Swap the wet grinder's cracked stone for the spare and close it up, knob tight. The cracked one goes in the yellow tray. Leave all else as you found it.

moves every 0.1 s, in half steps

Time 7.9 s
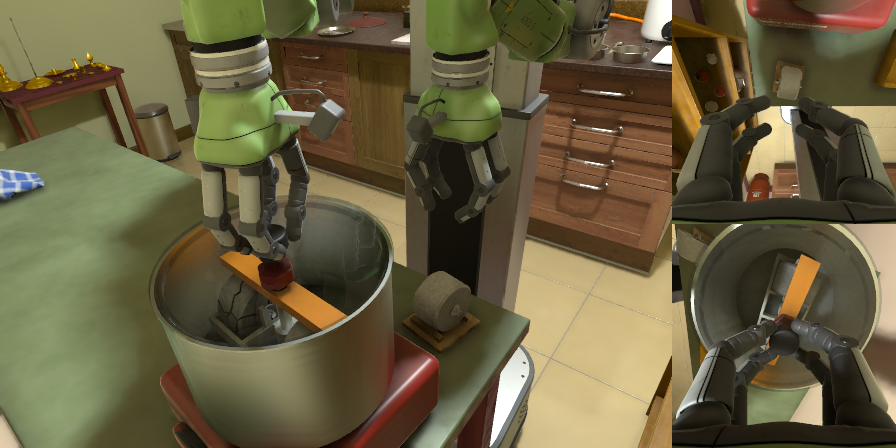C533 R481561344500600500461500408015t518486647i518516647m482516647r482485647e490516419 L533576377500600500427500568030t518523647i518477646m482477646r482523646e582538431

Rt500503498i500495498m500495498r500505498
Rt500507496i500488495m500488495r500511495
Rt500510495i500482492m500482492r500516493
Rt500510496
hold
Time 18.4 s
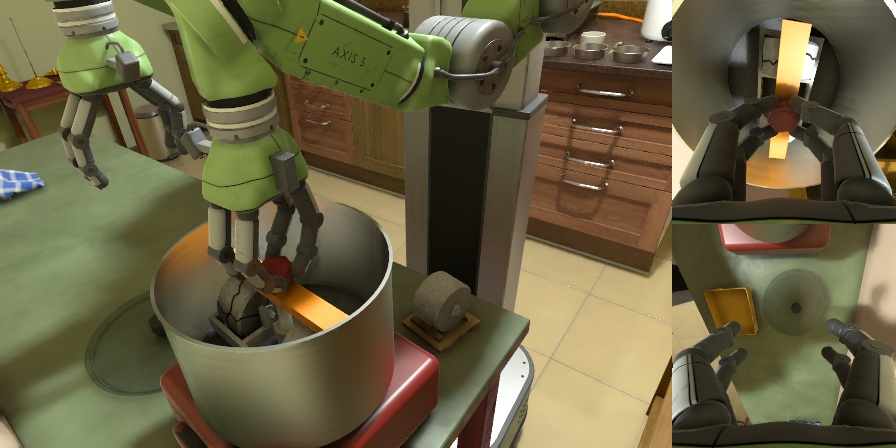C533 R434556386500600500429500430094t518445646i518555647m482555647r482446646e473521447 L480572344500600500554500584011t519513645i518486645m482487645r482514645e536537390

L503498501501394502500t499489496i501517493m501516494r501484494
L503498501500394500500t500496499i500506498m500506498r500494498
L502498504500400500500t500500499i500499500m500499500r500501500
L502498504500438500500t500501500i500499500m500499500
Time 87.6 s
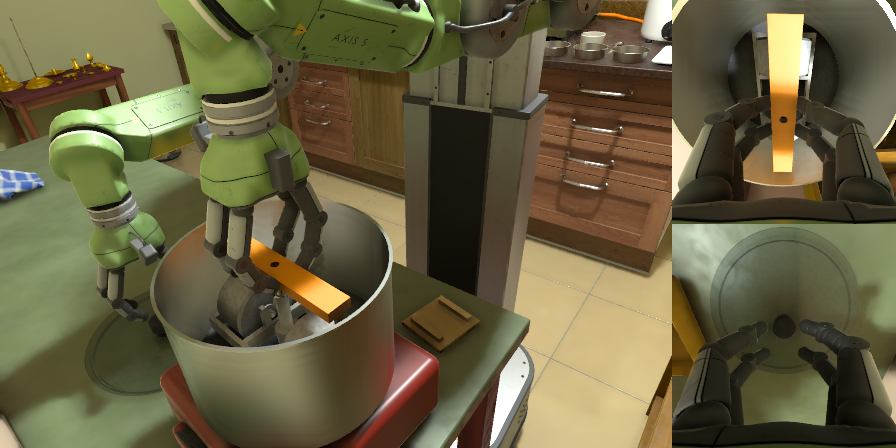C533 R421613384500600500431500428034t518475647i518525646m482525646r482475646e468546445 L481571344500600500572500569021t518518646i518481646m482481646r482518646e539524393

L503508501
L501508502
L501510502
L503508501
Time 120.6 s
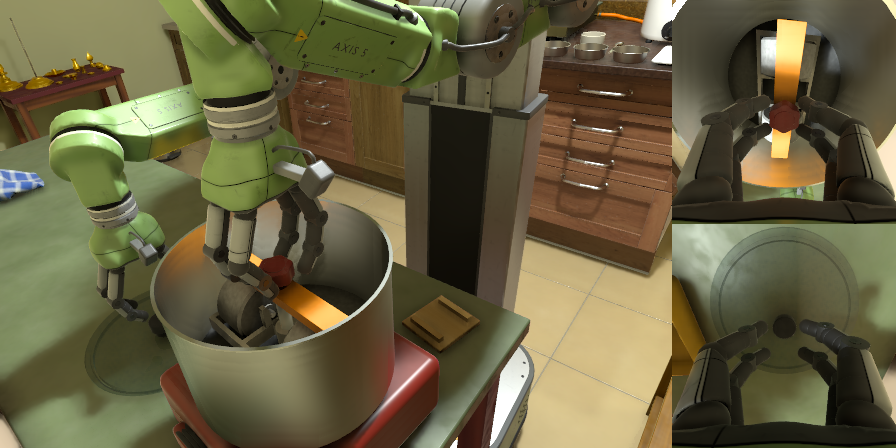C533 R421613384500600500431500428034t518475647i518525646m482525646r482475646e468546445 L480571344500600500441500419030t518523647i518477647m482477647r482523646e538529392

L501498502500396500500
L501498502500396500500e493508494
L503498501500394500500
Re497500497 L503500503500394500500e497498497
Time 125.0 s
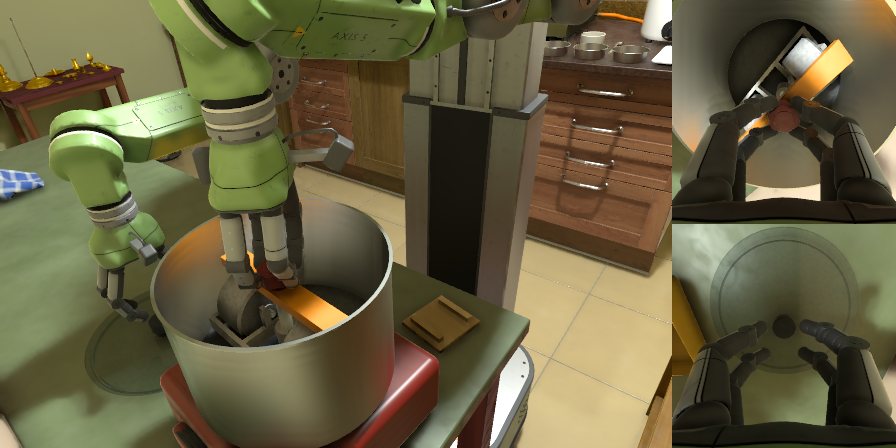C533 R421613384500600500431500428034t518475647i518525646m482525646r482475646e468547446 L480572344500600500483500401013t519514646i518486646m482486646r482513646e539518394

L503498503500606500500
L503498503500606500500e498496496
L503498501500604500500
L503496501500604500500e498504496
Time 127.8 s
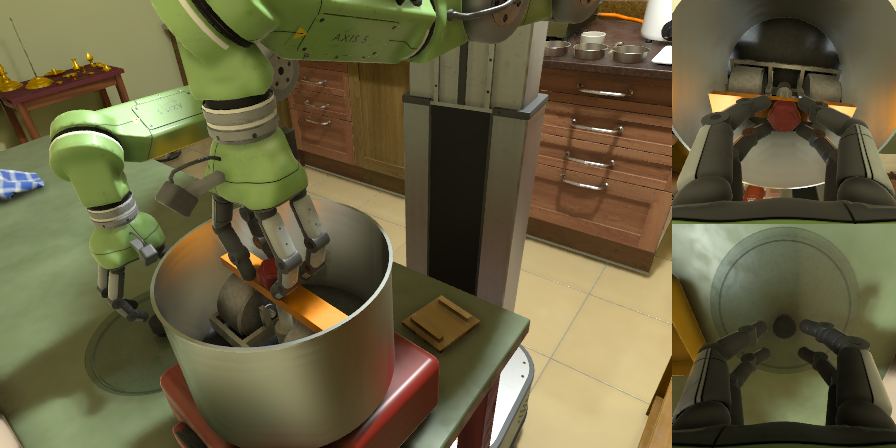C533 R421613384500600500431500428034t518475647i518525646m482525646r482475646e468546445 L480572344500600500418500558030t518523646i518477647m482477647r482523646e539520393

L503498501498390501500
L503500503500390500500
L503498501500390500500
L501498502500390500500
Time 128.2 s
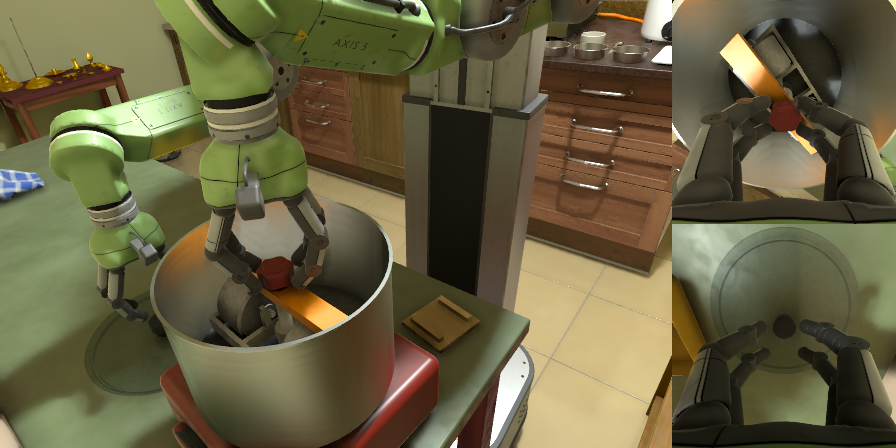C533 R421613384500600500431500428034t518475647i518525646m482525646r482475646e468546445 L481572344500600500402500479030t518523646i518477647m482477647r482523646e539525393

L501498502500390500500
L503500501500390500500i500502500m500502500
L503498501500390500500t500494501i500507500m500506500r500494501
L503498501500392500500t500489501i500510500r500489501
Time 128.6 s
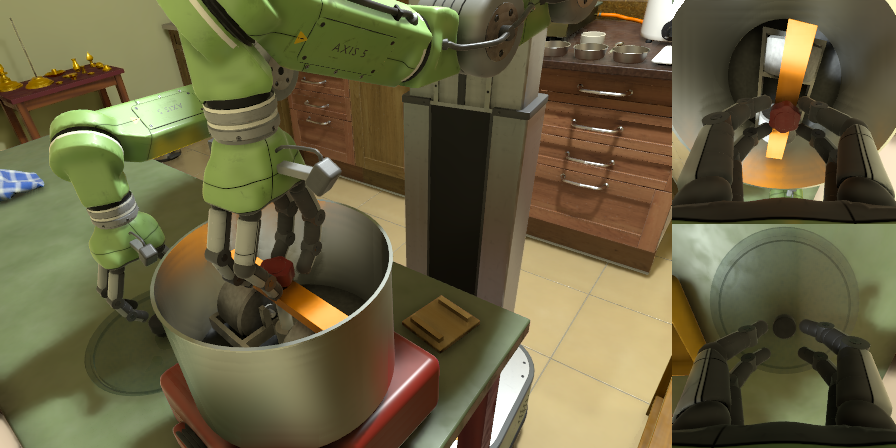C533 R421613384500600500431500428034t518475647i518525646m482525646r482475646e468546445 L481572344500600500441500419029t518523646i518478647m482478647r482523646e538529392

L501498502500424500500t500495500i500506500m500506500r500490500
L501498502500468500500t500495500i500505500m500506500
Lt500490496i500512495m500512495r500488495
L503498503500500500500t500479490i500527486m500526486r500474486
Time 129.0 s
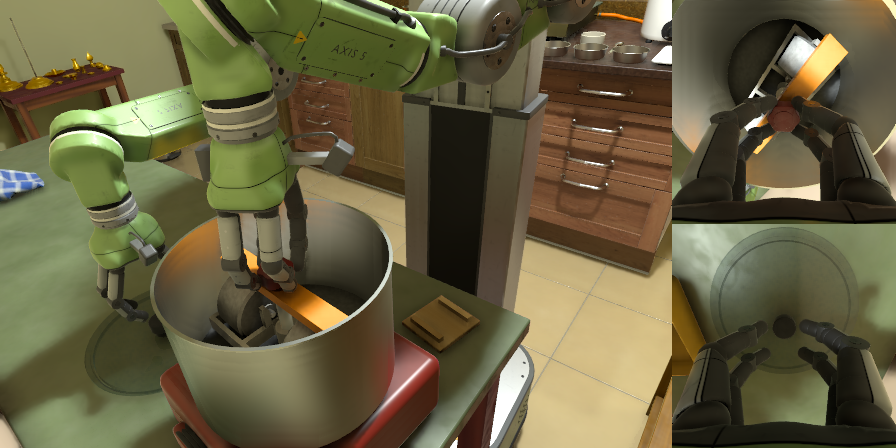C533 R421613384500600500431500428034t518475647i518525646m482525646r482475646e468546445 L480572344500600500482500402015t518515647i518485647m482483648r482516647e537530392

Lt500474486i500535479m500534480r500465479
Lt500479490i500528485m500527486r500471484
Lt499481491r500472486
Lt499482491i500526486m500525487r500473486
Lt499483492i500525487m500524488r500474487
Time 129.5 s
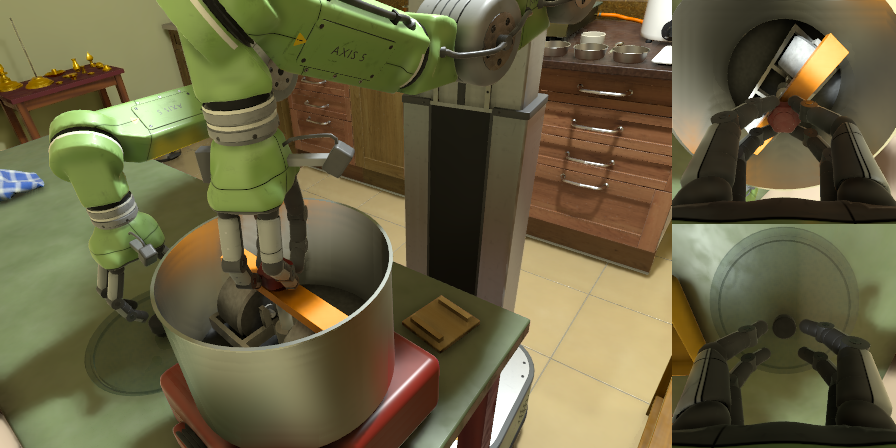C533 R421613384500600500431500428034t518475647i518525646m482525646r482475646e468546445 L480572344500600500482500402008t519511646i518487646m482486645r482513646e538530392

L503496503500526500500m500523489
L503496503500564500500t499484492i500525488
L503496503500584500500r500475487
L503496503500590500500r500475488
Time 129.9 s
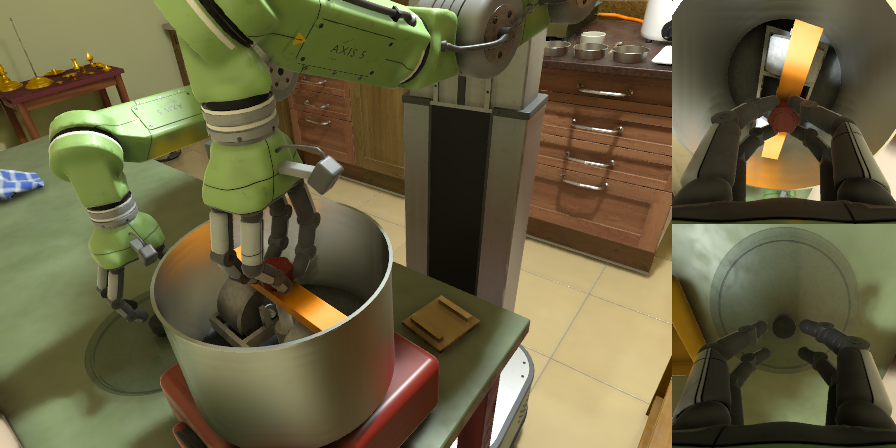C533 R421613384500600500431500428034t518475647i518525646m482525646r482475646e468546445 L480572344501600500439500421009t519512646i518487646m482486645r482514646e538529392

L503496503500590500500
L503496503500590500500
L503496503501580502500m500522490
L503496501501568502500
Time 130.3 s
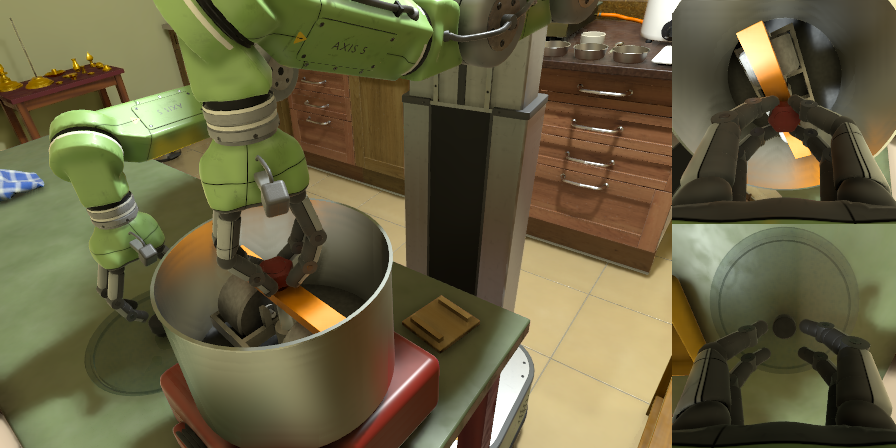C533 R421613384500600500431500428034t518475647i518525646m482525646r482475646e468546445 L480572344500600500404500471009t520511646i518487646m482488645r482514646e539526393

L503496501500560500500i500523489r500476489
L503496501500556500500t498485493m500520490r500477489
L503496501500546500500t498486493i500522489m500518490
L502496499500532500500t497487494i500522490m500517491r500479490
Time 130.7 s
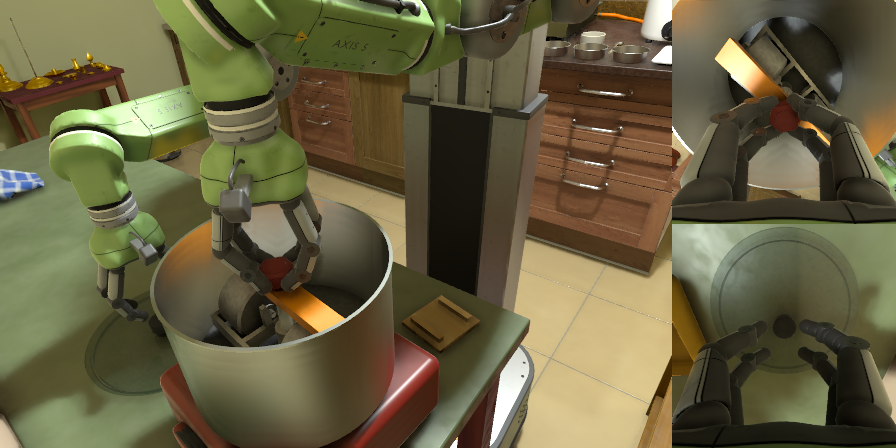C533 R421613384500600500431500428034t518475647i518525646m482525646r482475646e468546445 L481572344501600500400501506008t522510645i518486646m482491645r482512646e539524393

L502496499498522501500t496489495i500521491m500514493r500481491
L502496499498520501500t496490495i500520491m500513493r500483492
L500496500500522500500t496491496i500519492m500511494r500484493
L503498501500500500500i500518492
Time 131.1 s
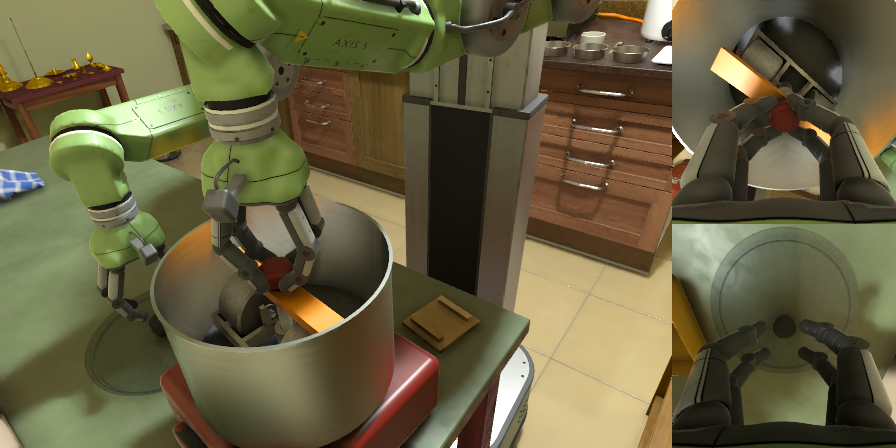C533 R421613384500600500431500428034t518475647i518525646m482525646r482475646e468546445 L481572344501600500402501518008t522509645i518485646m482491645r482512646e539523393

Lt496492496
hold
hold
hold
R503500501e499514498 Lt497491496i500518493
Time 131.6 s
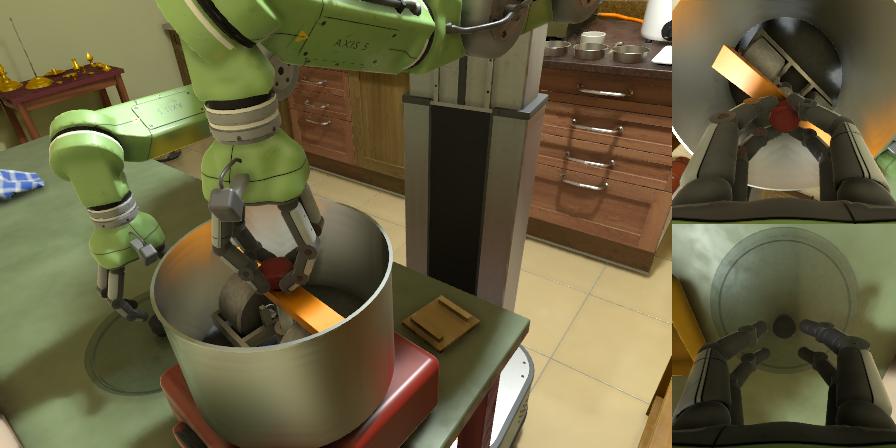C533 R421613384500600500431500428034t518475647i518525646m482525646r482475646e468546445 L481572344500600499401501514009t522510645i518486646m482491645r482512646e539524394

R503510501 Lt497493497i500515494m500508496r500488495
R501522502 L503496501t497502499i500505498m500498499r500498498
R500532500 Lt497511500i500494500m500488501r500508500
R503542503t500503500i500498500m500498500r500502500 Lt497513501i500491500m500486502r500511501
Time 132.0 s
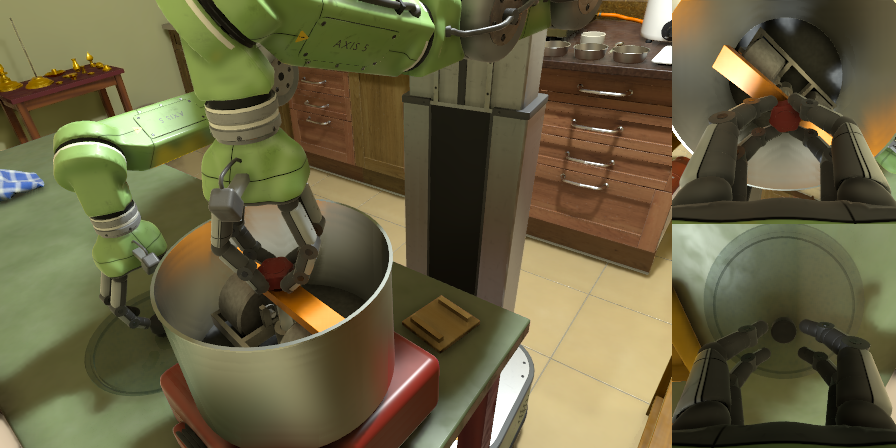C533 R420617384500600500431500428034t518475647i518525646m482525646r482475646e467549445 L481572344501600499401501514011t522511645i518485646m482489645r482513646e539524393

R503536503t500505500i500496500m500495500r500504500 Lt497514502i500490501m500486502r500511501
R502528504t500505500i500496500r500504500 Lt497509501i500494501m500493501r500510501
R502516504t500505500i500496500m500495500r500504500 Lt499502500m500498500r500504500
Rt500505500i500496500m500495500r500504500 Lt500499500r500500501
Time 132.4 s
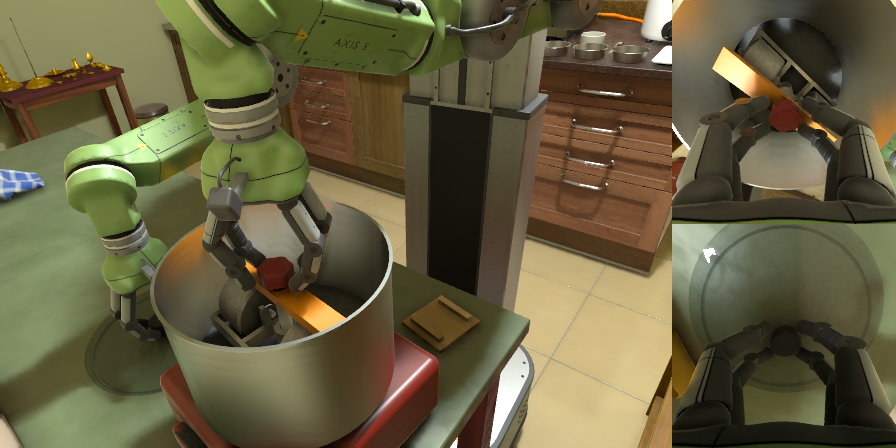C533 R421625384501600500431501428026t518480647i518522646m482521646r482479646e467549445 L481572344500600499401501514034t518526647i518476647m482475647r482525646e539524393

Rt500505500i500496500m500495500r500504500 Lr500498500
Rt500505500i500496500m500495500r500504500
Rt500505500i500496500m500501500r500504500
Rt500501500i500496500m500501500r500504500
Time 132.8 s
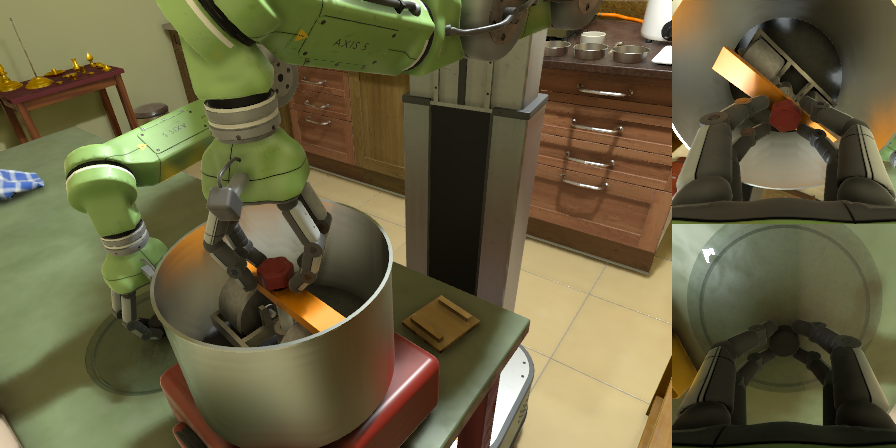C533 R421625384500600500431500428015t518486647i518517646m482517647r482483647e467549445 L481572344501600500401501515033t519524647i518476647m482475647r482524647e539524393

Ri500496500r500502500
Rt500504499i500497499m500494499r500503499
Rt500509497i500491497m500488496r500509497
Rt500513495i500486494m500483494r500515494
R503496501t500509496i500490495m500488495r500511495e499510498 L501496502
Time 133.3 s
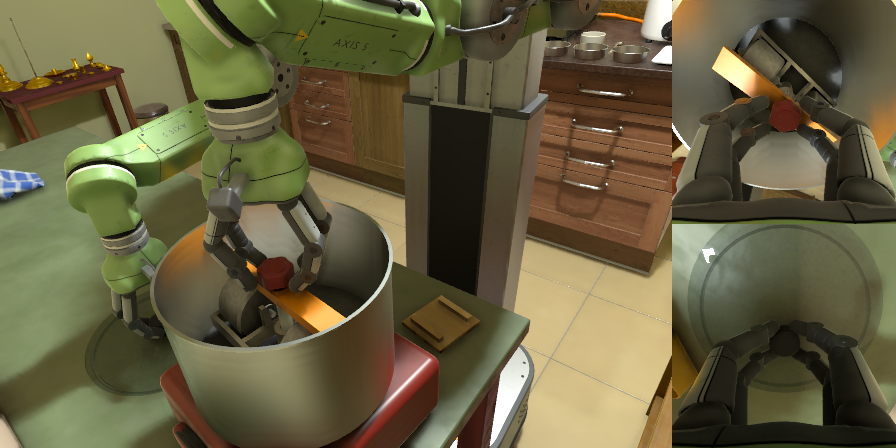C533 R421625384500600500431500428010t519489647i518514646m482516647r482486646e467549445 L481572344501600500401501514033t519524647i518476647m482475647r482524647e539524393

R501482502i500490496r500510496 L501484502
R500464500 L503470501
R500432500m500488496 L509444496
R503410503 L520428490
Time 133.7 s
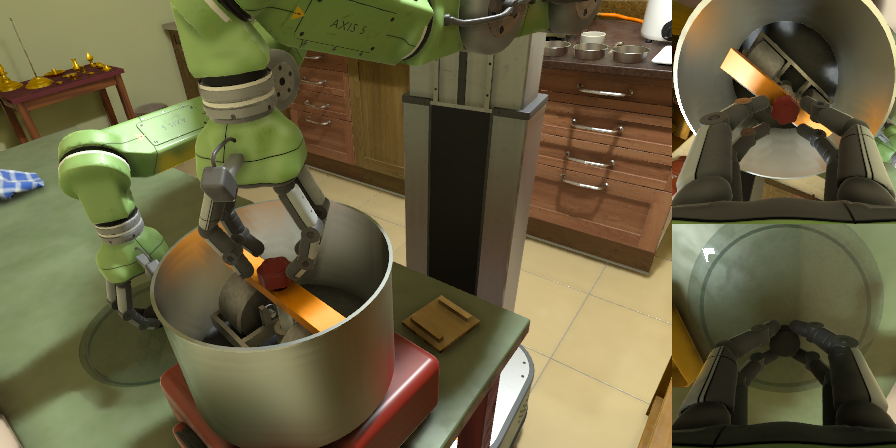C533 R421620384500600500431500428009t519489646i518514646m482515646r482486646e468550446 L481568344501600500401501514033t519524647i518476647m482476647r482524647e539521393

R503392501i500488495m500488495r500511495 L544440471
R503388501t499509496i500487495m500486494r500512495 L566466451
R502386499t499510495i500485494m500484493r500514494 L578484439
R502388499 L581494435
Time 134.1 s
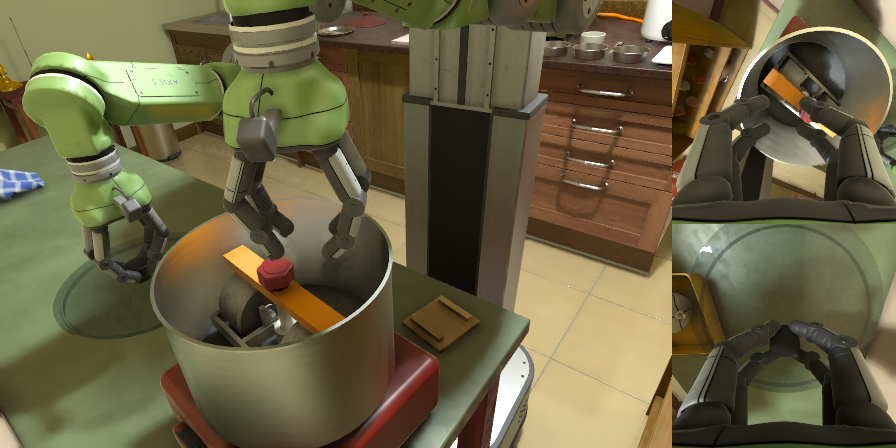C533 R421597384500600499431499428009t519489646i518514646m482515646r482487646e467546445 L491557336500600499401500514033t519524647i518476647m482476647r482524647e544515389

R502386499m500485494 L584498437500500500500
R502386499i500486494 L582496437
R507388497 L580494438
R518390490 L581496440
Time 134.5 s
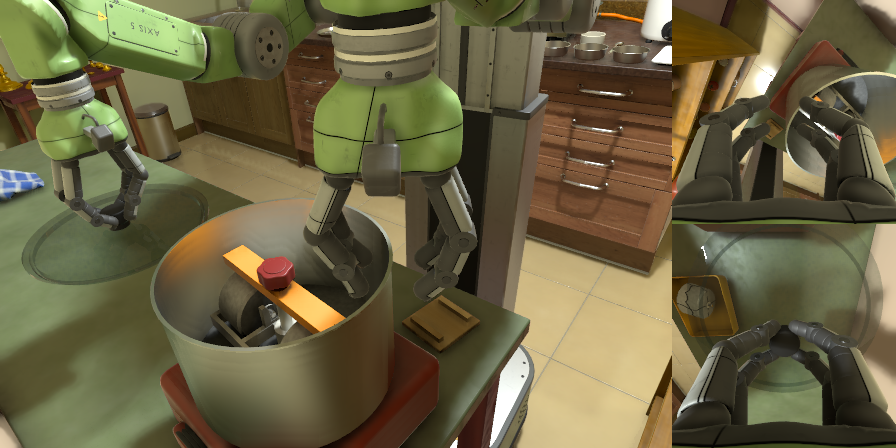C533 R421573384500600500431500428008t519489646i518513646m482515646r482487646e465535442 L508556322500600500401500514033t519524647i518476647m482476647r482524647e551513384

R542406476 L578498443
R564428462 L569496447500500500500
R581454451 L553498460
R591478442 L533498475
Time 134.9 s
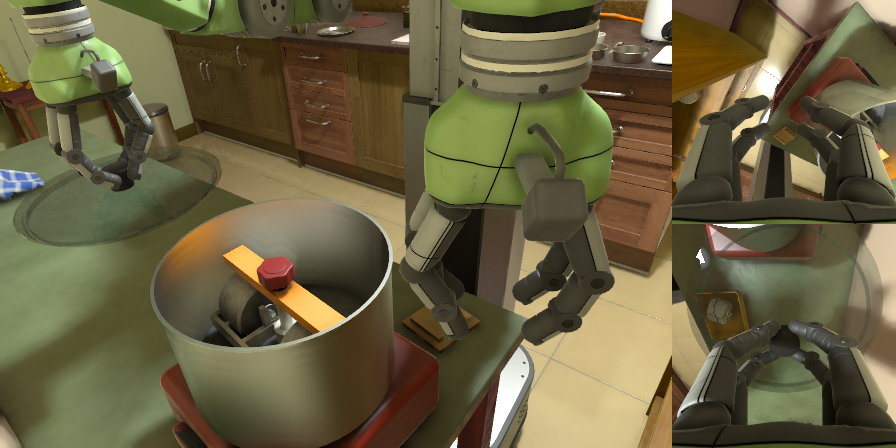C533 R431556377500600500431500428008t519489646i518513646m482515646r482487646e470520438 L524556309500600501401499515033t519524647i518476647m482476647r482524647e555511377

R592492440 L516500491
R591496442
R592496444 L500496504
R592496444
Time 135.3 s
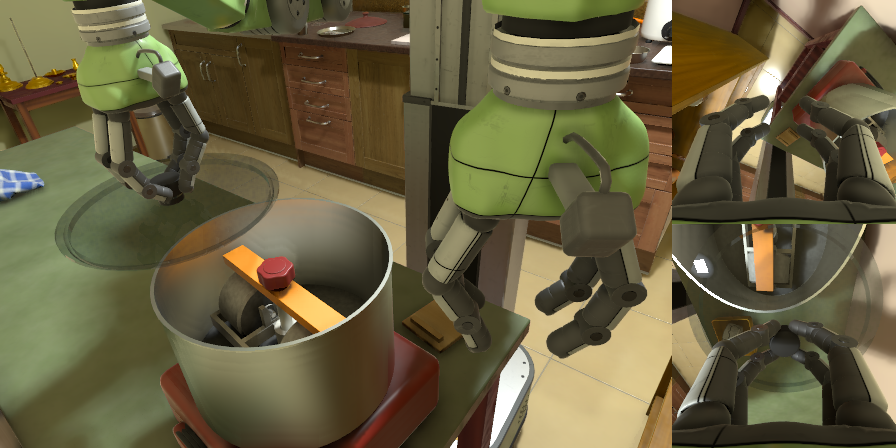C533 R451554364500600501431500428008t519489646i518513646m482515646r482487646e478519430 L527556307500600500401500515033t519524647i518476647m482476647r482524647e556511377

R593496443
R592496444
R588498446
R579504450
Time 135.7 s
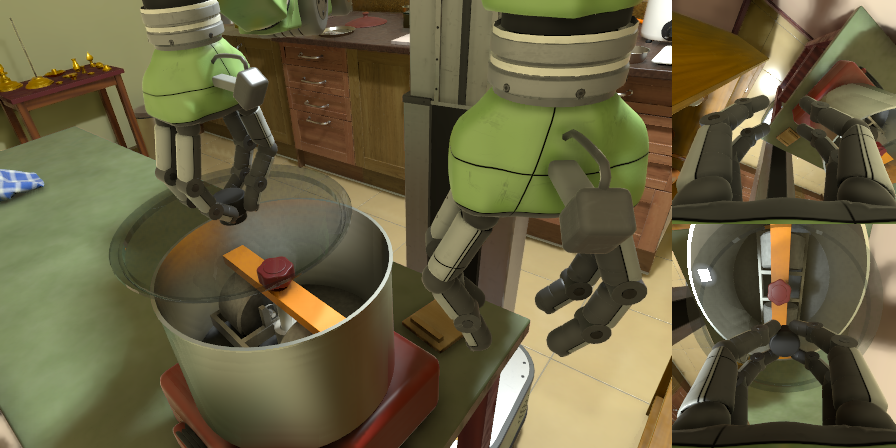C533 R474554349500600501431501428008t519489646i518513646m482515646r482487646e486519420 L527556307500600500401500515033t519524647i518476647m482476647r482524647e556511377

R551514468
R523520488
R505514502
hold
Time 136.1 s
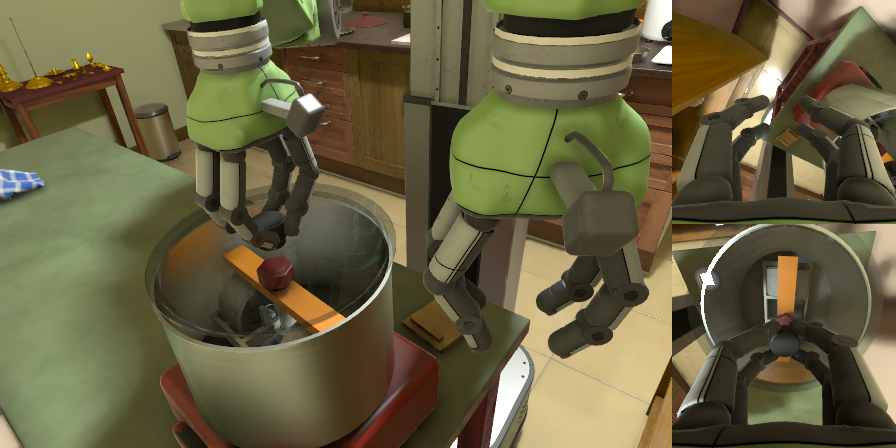C533 R481558344500600501431501428008t519489646i518513646m482515646r482487646e490521416 L527556307500600500401500515033t519524647i518476647m482476647r482524647e556511377

R498496505
hold
hold
hold
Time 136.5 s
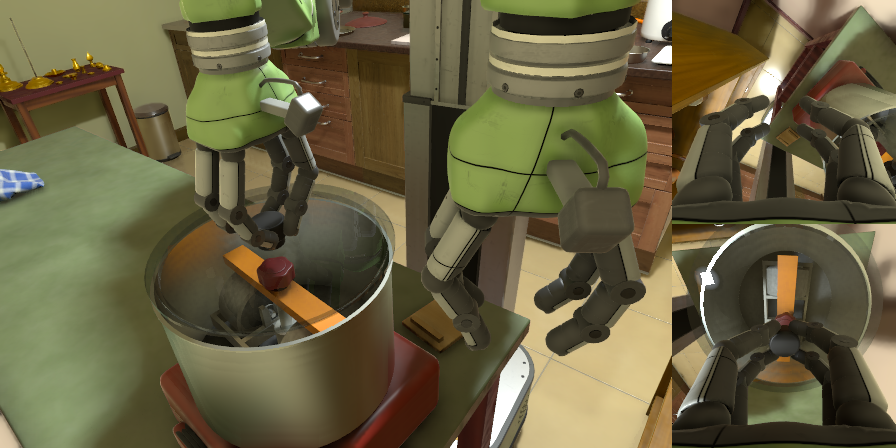C533 R481558344500600500431500428008t519489646i518513646m482515646r482487646e490522416 L527556307500600500401500515033t519524647i518476647m482476647r482524647e556511377

hold
hold
hold
hold
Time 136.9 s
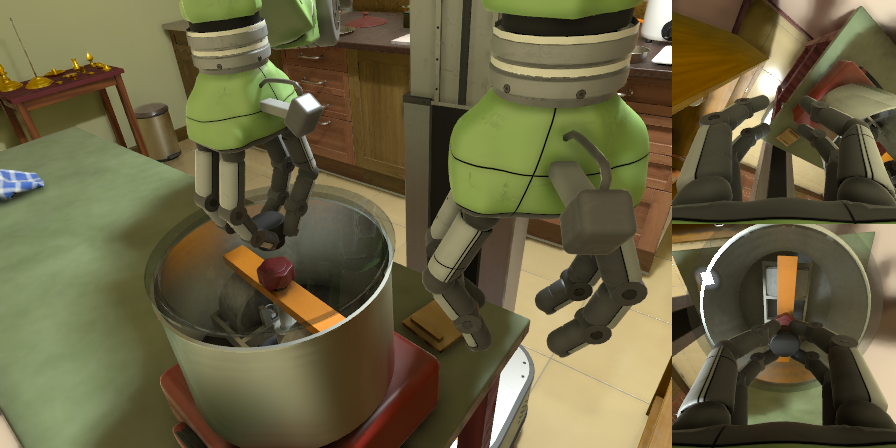C533 R481558344500600500431500428008t519489646i518513646m482515646r482487646e490522416 L527556307500600500401500515033t519524647i518476647m482476647r482524647e556511377

R499498507 L498498505
R499496507 L499498507
R499496507
hold
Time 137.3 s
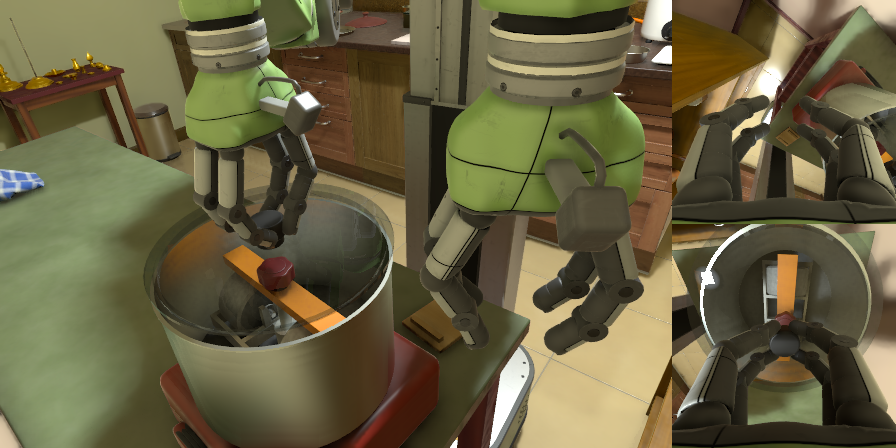C533 R481558344500600500431500428008t519489646i518513646m482515646r482487646e489522417 L527556307500600500401500515033t519524647i518476647m482476647r482524647e556511377

R500498504
hold
R500498504t499510496i501486493m501485493r501513494
R500502504i501486493m501485493r501513494
R499506503i501486494m501485494r501513495
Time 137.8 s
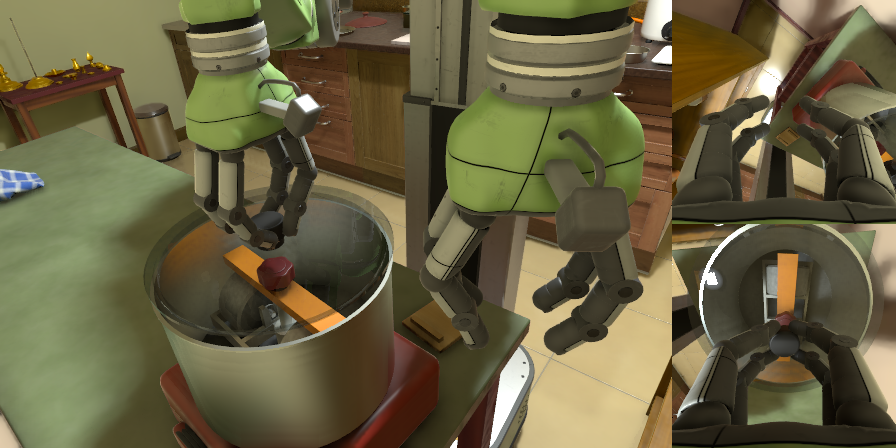C533 R481558344500600500431500428008t519489646i518513645m482514646r482487645e489522417 L527556307500600500401500515033t519524647i518476647m482476647r482524647e556511377

R499506503i501486494m501486494r501514494
R500506504i501486494m501486494r501514494
R500508506i501486494m501486494r501514494
R500508504i501486494m501486494r501514494
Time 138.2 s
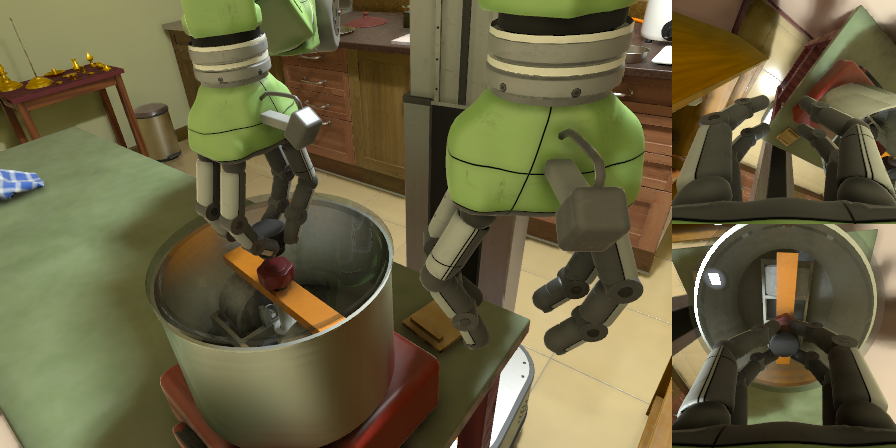C533 R481561344500600500431500428008t519489646i518513645m482514646r482487646e489524417 L527556307500600500401500515033t519524647i518476647m482476647r482524647e556511377

R500506504i501486494m501486494r501514494
R500504504i501486494m501486494r501514494
Ri501486494m501486494r501514494
Ri501486494m501486494r501514494
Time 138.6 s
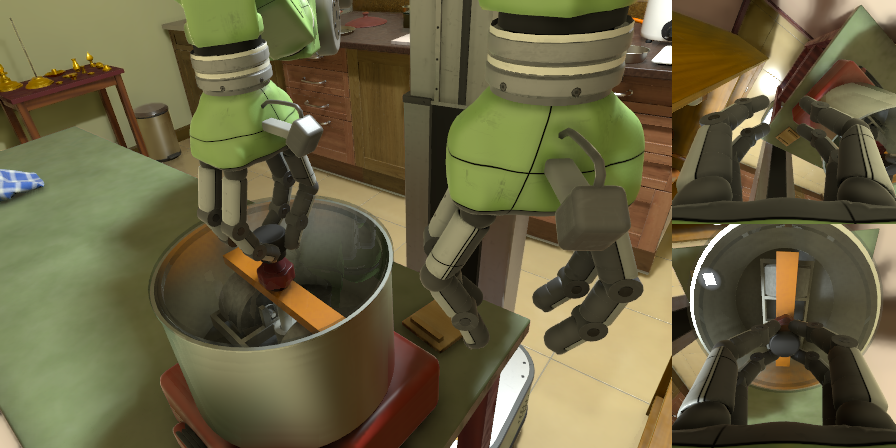C533 R481562344500600500431500428008t519489646i518513645m482515646r482487645e489525417 L527556307500600500401500515033t519524647i518476647m482476647r482524647e556511377

Ri501486494m501486494r501514494
Ri501486494m501485494r501514494
Rt499505498i501493497m501493497r501507497
R500498504t501500500i500499500m500499500r500501500
Rt500499500i500501500m500501500r500499500
Rt500498500i500501500m500501500r500498500
Rt499498500i500502500m500502500r500498500
Rt499497500i500502500m500503500r500497500
Rt499488500i500510500m500510500r500490500
